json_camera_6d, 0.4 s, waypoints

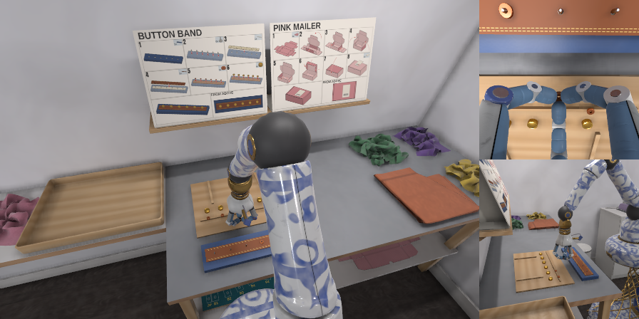R 2 221 834, 0 75 66, -96 -18 21, 7, tips 0 -12 132, 10 6 133, -10 6 133. Base. Head -15 41. Camera 769, 0 -75 -66
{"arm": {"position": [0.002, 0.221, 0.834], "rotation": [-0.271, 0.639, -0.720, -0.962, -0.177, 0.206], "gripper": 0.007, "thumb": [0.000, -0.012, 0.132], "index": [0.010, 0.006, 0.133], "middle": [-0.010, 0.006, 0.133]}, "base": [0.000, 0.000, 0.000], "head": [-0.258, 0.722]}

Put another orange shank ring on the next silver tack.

{"arm": {"position": [0.021, 0.270, 0.778], "rotation": [-0.268, 0.633, -0.726, -0.963, -0.170, 0.207], "gripper": 0.000, "thumb": [0.000, -0.009, 0.130], "index": [0.005, 0.003, 0.130], "middle": [-0.005, 0.003, 0.129]}, "base": [0.000, 0.001, 0.000], "head": [-0.258, 0.722]}
